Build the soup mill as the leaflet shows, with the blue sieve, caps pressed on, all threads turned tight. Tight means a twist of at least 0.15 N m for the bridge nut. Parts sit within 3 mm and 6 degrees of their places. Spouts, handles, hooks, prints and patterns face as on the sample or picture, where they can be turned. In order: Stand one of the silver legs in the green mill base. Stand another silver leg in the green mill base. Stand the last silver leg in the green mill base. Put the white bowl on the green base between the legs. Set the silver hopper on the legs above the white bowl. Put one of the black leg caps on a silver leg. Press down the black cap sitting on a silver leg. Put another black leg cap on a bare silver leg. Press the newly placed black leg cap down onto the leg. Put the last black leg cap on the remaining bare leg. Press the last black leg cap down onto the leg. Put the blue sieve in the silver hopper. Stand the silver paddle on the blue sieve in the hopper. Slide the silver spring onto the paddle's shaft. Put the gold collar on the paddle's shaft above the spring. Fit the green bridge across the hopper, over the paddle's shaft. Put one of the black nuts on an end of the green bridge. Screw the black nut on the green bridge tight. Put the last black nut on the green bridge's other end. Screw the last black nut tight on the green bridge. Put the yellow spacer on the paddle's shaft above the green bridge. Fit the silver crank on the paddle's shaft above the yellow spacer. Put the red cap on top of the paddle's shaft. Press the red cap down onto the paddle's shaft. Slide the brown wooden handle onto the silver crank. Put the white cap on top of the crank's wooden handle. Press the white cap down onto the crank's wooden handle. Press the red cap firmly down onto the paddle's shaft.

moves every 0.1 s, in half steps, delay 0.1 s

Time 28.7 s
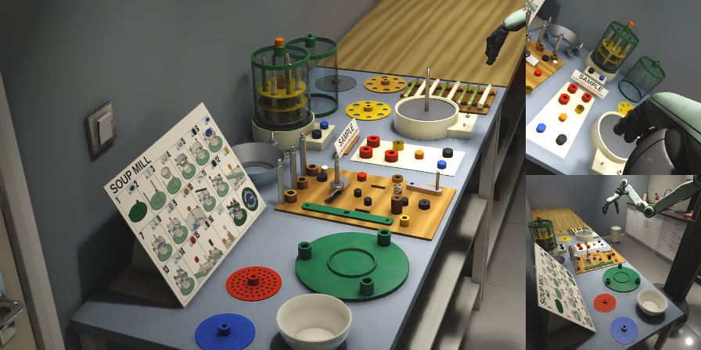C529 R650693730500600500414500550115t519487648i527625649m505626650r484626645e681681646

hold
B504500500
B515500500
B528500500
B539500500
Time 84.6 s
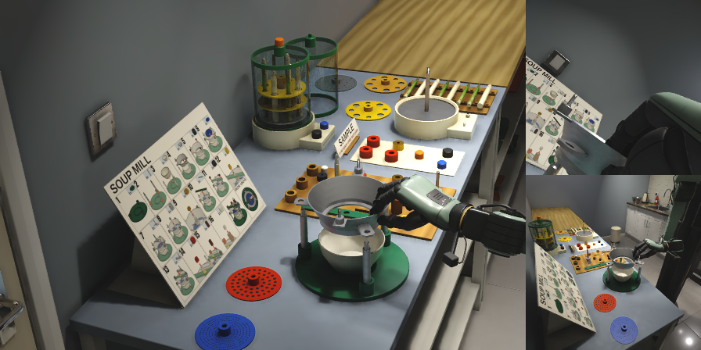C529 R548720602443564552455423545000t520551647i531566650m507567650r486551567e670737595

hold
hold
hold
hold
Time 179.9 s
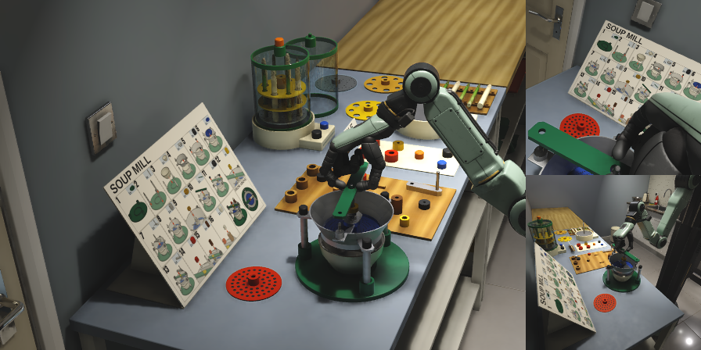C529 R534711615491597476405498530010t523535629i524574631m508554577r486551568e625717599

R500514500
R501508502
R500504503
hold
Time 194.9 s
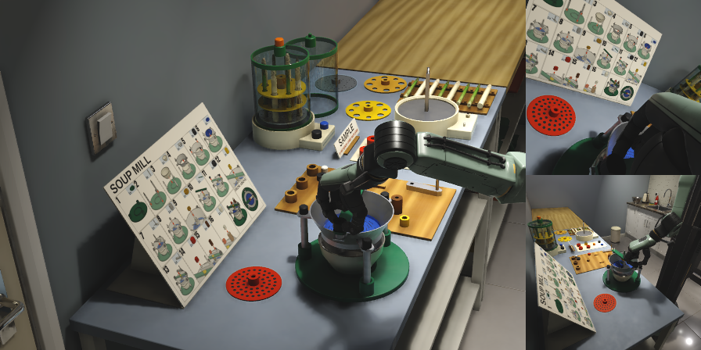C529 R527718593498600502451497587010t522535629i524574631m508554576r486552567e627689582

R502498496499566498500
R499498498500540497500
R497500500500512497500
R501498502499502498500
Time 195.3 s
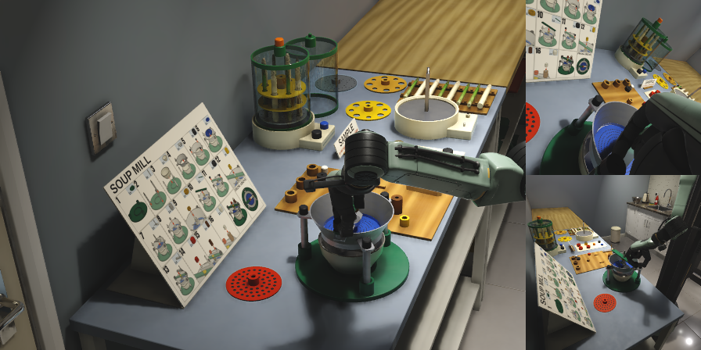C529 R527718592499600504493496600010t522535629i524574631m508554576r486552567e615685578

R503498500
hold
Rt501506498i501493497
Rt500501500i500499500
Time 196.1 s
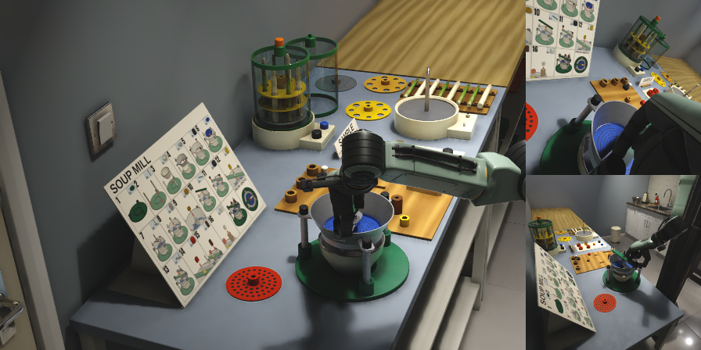C529 R527718592500600503494497600012t522534630i523576632m508554576r486552567e614684578

R500500503500436500500t500495500i499504499
R500498503498430501500
R500498503498428501500t500496500
R500500503498430501500t500501499i500502500m500499506r500498505
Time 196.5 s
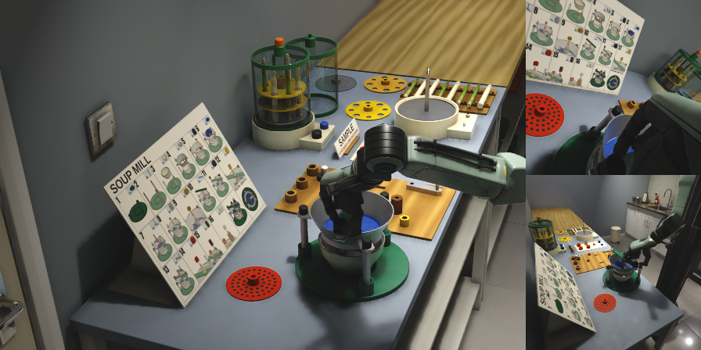C529 R527718593499600503453497588018t522530629i523579631m508554576r486552567e625688582

R497500502501434502500t500503499i500501500m500500507r500496508
R496500501500436503500m500500507r500497509
R498500501498438501500t500502500m500500507r500499507
R500500500498442501500m500499506
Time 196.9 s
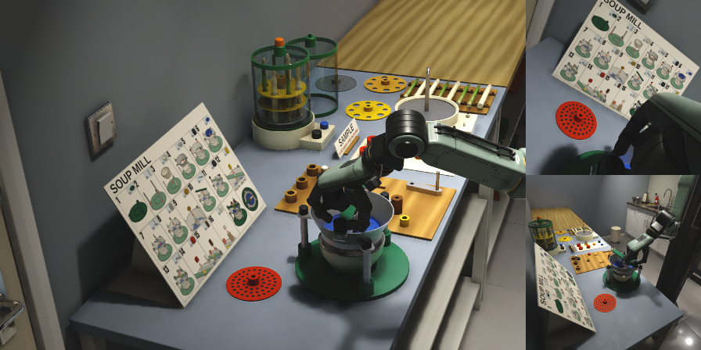C529 R526717593498600502416497554017t522531628i523581631m508554583r486548575e636691585

R498500501498444501500
R498500501498446501500r500500501
R497500500498446501500
R497500500500446500500
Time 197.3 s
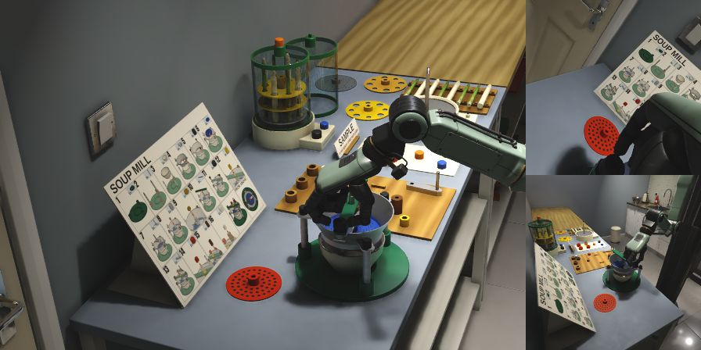C529 R526717593497600501401497512016t522532629i523581631m508553588r486549578e638691588

R497500500500444500500
R497500500500442500500
R498500501500440500500
R497500500499436498500
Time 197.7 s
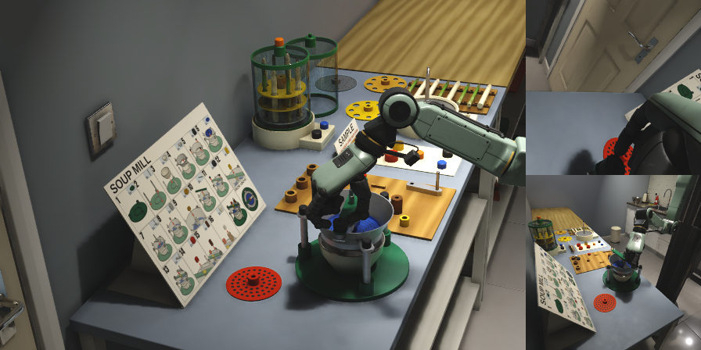C529 R525717593497600500405497469016t522532629i523581631m508553588r486549579e634690590

R499500498499432498500m500500501
R499500498499430498500
R499500498499428498500
R499500498499428498500r500500501
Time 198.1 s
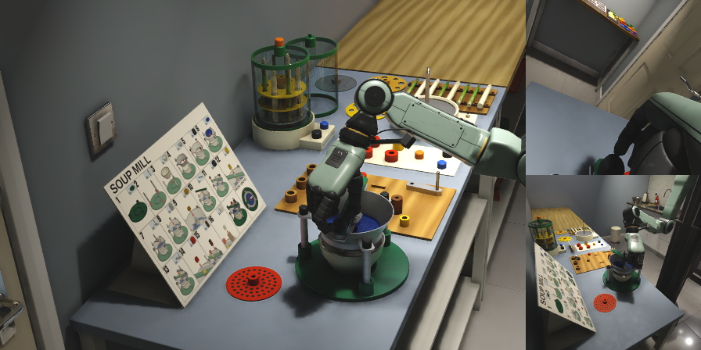C529 R525717592498600498433497426016t522532629i523581631m508552589r486549579e622687596

R499500498499444498500
R499500498500472500500
hold
hold
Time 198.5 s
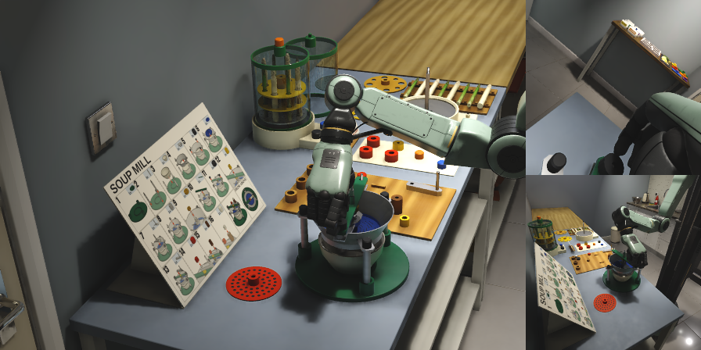C529 R525718592498600497468497405016t522532629i523581631m508552589r486549580e611682599

hold
hold
hold
R500502500
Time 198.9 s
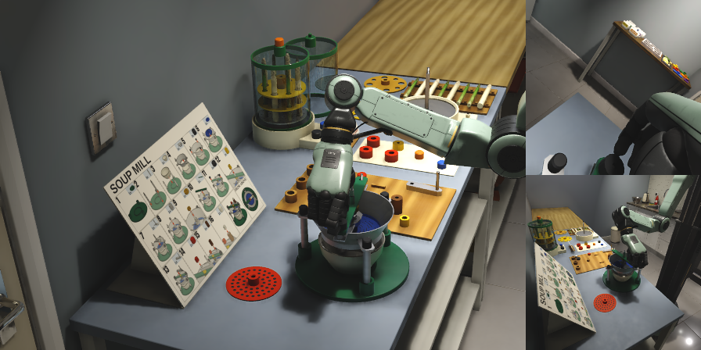C529 R525717592498600497468497405016t522532629i523581631m508552589r486549580e610682599

hold
hold
hold
R500502500t500501500i500498500
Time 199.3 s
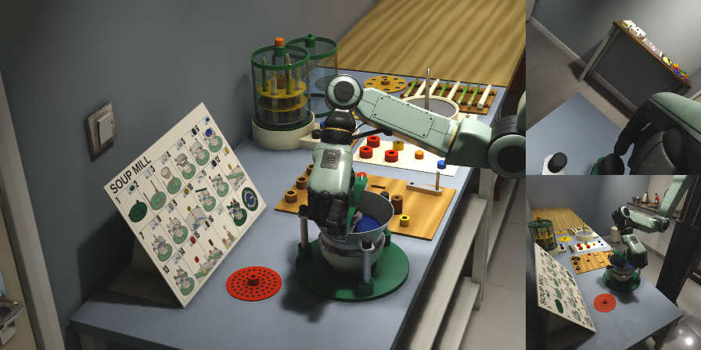C529 R525718592498600497468497405016t522532629i523581631m508552589r486549580e611682599

R500502500500500497500t500505500i500495500
hold
R500500500t500499500i501495500
Rt500498500i500499500
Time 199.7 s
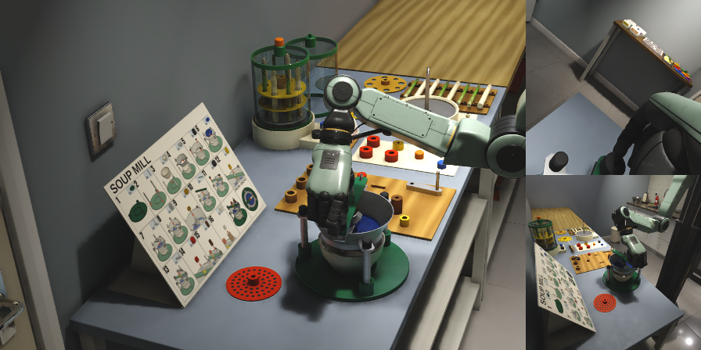C529 R525718592500600497468497405011t522535629i523577631m508552589r486549580e610682599

R500500500500506500500t501503498i501496498m500500499r500500499
R501500502500530500500t501509497i501493497m500500496r500500496
R501500502500558500500t501511495i502491495
R502500503500570503500t501510496m500500496r500500496
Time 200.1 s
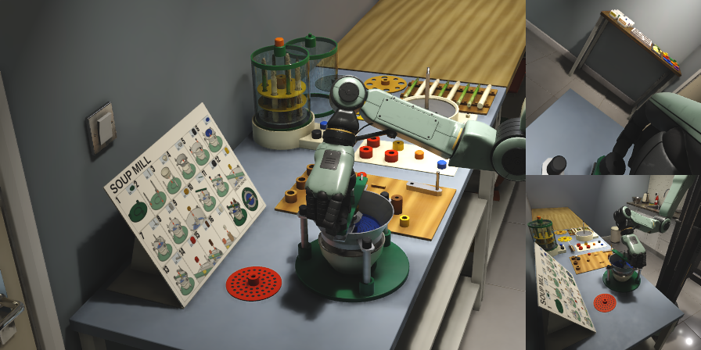C529 R525718592500600498453498412010t522535628i524575630m508553587r486549577e613683599

R504498502500572503500t502511496i502490496m500500496r500500497
R503498500500570500500m500500496r500500497
R500500500500568500500m500500496r500501497
R500500500501566502500m500500496r500501497
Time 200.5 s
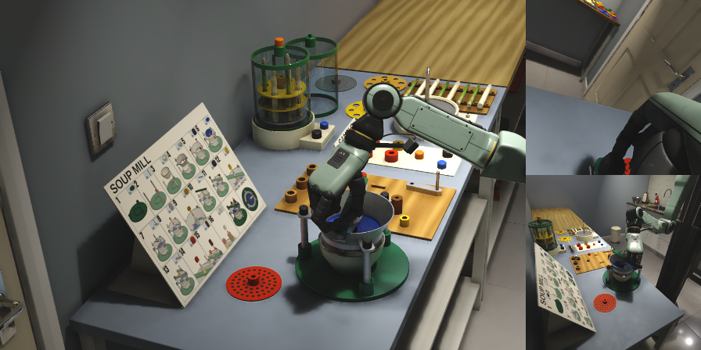C529 R525718593498600498414497449009t522536628i524575630m508553582r486549573e627689593

R501500502501562502500
R503500500501558502500m500500497r500501497
R502500499502556499500
R502500499502556499500m500501498r500501497
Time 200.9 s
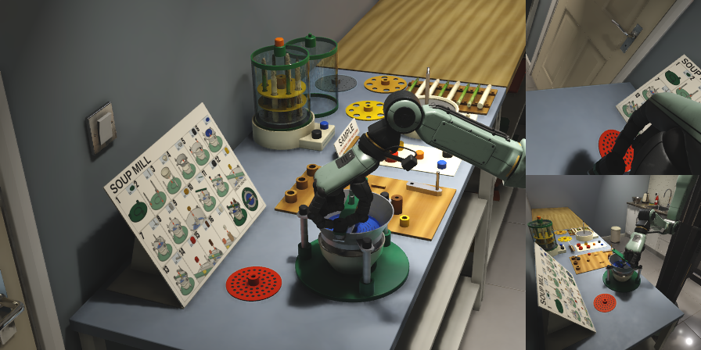C529 R526718593497600499400497494009t522536628i524575630m508553578r486550570e637691589

R500500500501556502500
R502500499501554502500
R502500499502556499500
R502500499502558499500
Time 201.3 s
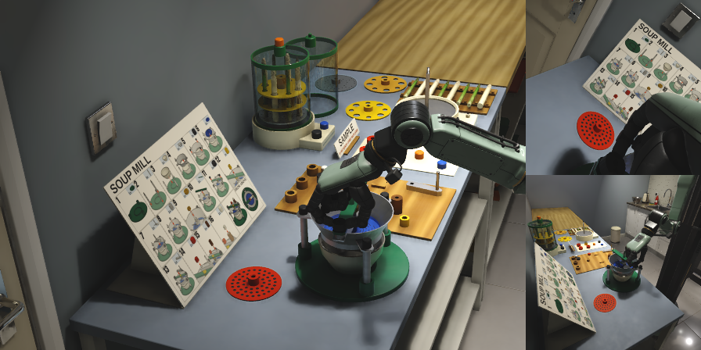C529 R526718593497600500407497536009t522536628i524575630m508554577r486551568e639691587

R502500499502560499500
R502500499500562500500
R502500499500566500500
R502500499500570497500
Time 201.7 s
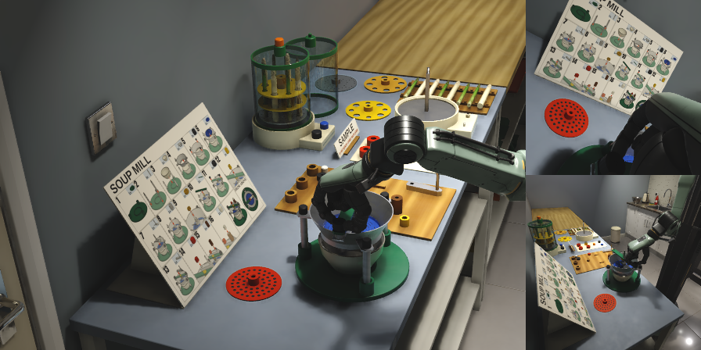C529 R527718593497600502434497575009t522536628i524575630m508554577r486551568e634690584

R500500497500572497500
R500500497500572497500
R500498497500566497500
R500498497500540497500
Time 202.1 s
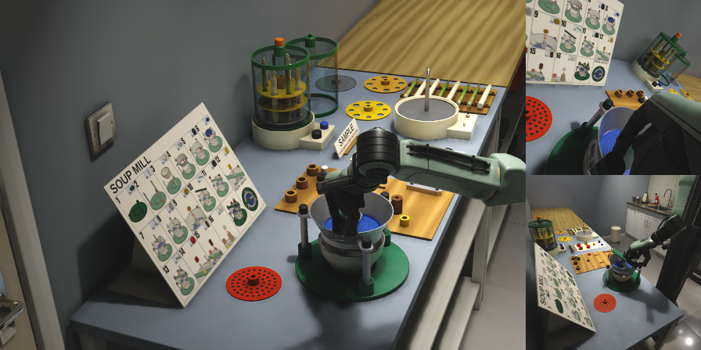C529 R527718593498600503482497598009t522536628i524575630m508554577r486551568e620687580

R502500499499514498500
Rt502508497i501491496m500501499r500501500
R501498502t501504499i500494498r500501499
Rt501503499i500495498
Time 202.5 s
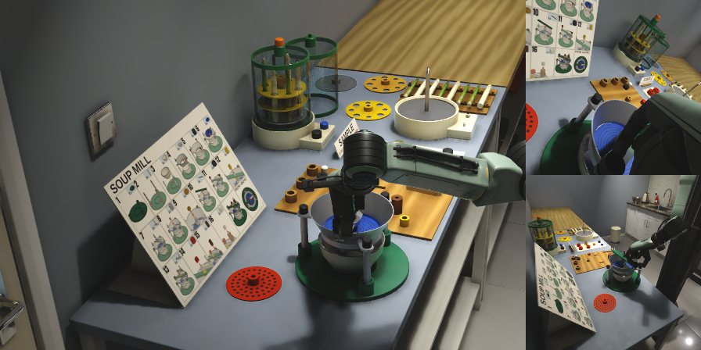C529 R528718592499600503494497600010t523536628i524575630m508554576r486551568e615685578

hold
Rt501504498
hold
R500498500
hold
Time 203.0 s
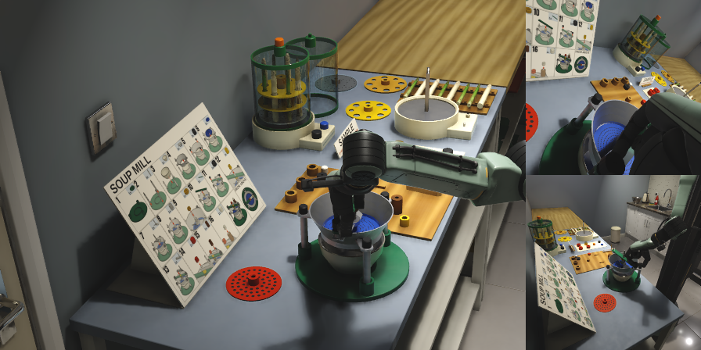C529 R527718592500600503494497600011t523535629i524576631m508555576r486552567e615685578

hold
Rt501503499i501496499
Rt500501500i500499500
Rt500499500i500501500
R500500500500494500500
R500500500500468500500t500499499i500501499
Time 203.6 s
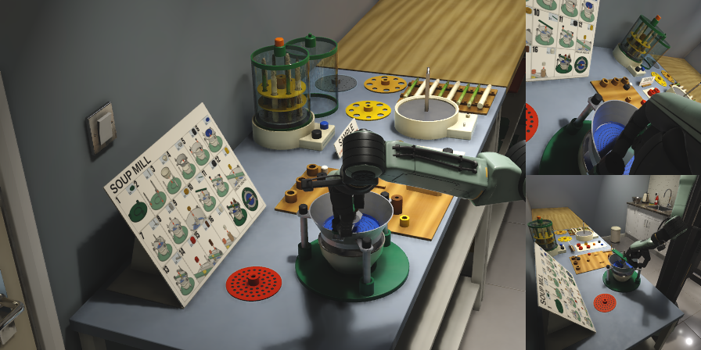C529 R527718592500600503494497600012t523535629i523577631m508555576r486552567e615685578

R500500503500442500500t500499500
R500498503500432500500t500497500i500503500
R500498503500430500500t500497500
R498500504498430501500m500500501r500499501
